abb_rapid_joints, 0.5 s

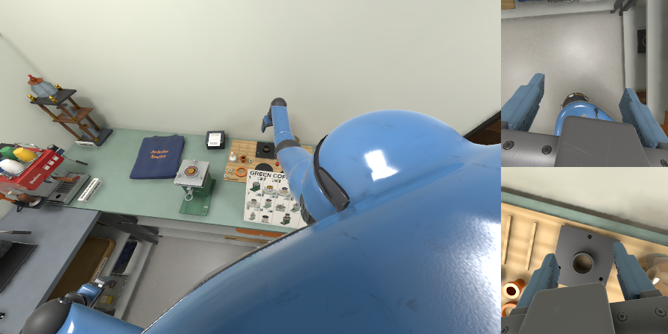R joints 38 48 44 6 -73 -19, 637 -612 975, 31 -11 -94, -34 -94 0, 68. L joints 30 -11 129 0 -98 0, 379 389 969, 29 17 -94, 50 -87 -1, 94. Torso joints 767. Base. Head -38 55. Camera 93 -40 1681, 45 -36 -82, -62 -79 0
T_ROB_R: MoveAbsJ [37.8,47.5,44.3,6.3,-73.2,-18.9], vmax, fine, tool0;
T_ROB_R: g_MoveTo 67.9;
T_ROB_L: MoveAbsJ [29.8,-11.0,128.6,-0.5,-97.6,0.1], vmax, fine, tool0;
T_ROB_L: g_MoveTo 94.0;
Set_torso [766.5];
Set_base [0.0,0.0,0.0];
Set_head [-38.0,55.0];

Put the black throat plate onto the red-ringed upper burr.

T_ROB_R: MoveAbsJ [37.6,47.6,44.2,6.2,-73.2,-18.7], vmax, fine, tool0;
T_ROB_L: MoveAbsJ [29.9,-10.8,128.2,-0.4,-97.6,0.0], vmax, fine, tool0;
Set_base [-0.3,-0.1,0.0];
